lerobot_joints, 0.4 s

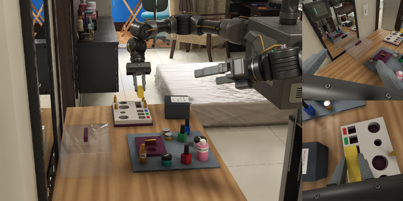R joints 89 58 -93 81 -71 32 -151, 544 -372 963, 0 58 -82, 100 -1 -1, 25. L joints 19 72 33 126 -70 17 -106, 460 394 1244, 71 -62 -32, -70 -61 -38, 110. Torso joints 742. Base. Camera 801 1455 1577, -16 -93 -34, -99 16 1
{"right_j1.pos": 89.2, "right_j2.pos": 57.6, "right_j3.pos": -93.0, "right_j4.pos": 81.0, "right_j5.pos": -70.6, "right_j6.pos": 32.0, "right_j7.pos": -151.0, "right_grip.pos": 23, "left_j1.pos": 18.7, "left_j2.pos": 72.4, "left_j3.pos": 33.4, "left_j4.pos": 126.1, "left_j5.pos": -69.8, "left_j6.pos": 17.2, "left_j7.pos": -105.6, "left_grip.pos": 100, "t1.pos": 742.3, "forward.pos": 0.0, "left.pos": 0.0, "turn_left.pos": 0.0}

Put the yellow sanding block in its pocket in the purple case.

{"right_j1.pos": 91.4, "right_j2.pos": 56.7, "right_j3.pos": -100.6, "right_j4.pos": 73.6, "right_j5.pos": -68.6, "right_j6.pos": 36.5, "right_j7.pos": -156.9, "right_grip.pos": 19, "left_j1.pos": 18.5, "left_j2.pos": 72.1, "left_j3.pos": 33.6, "left_j4.pos": 126.1, "left_j5.pos": -70.0, "left_j6.pos": 17.1, "left_j7.pos": -105.8, "left_grip.pos": 100, "t1.pos": 744.1, "forward.pos": 0.1, "left.pos": 0.0, "turn_left.pos": 0.0}
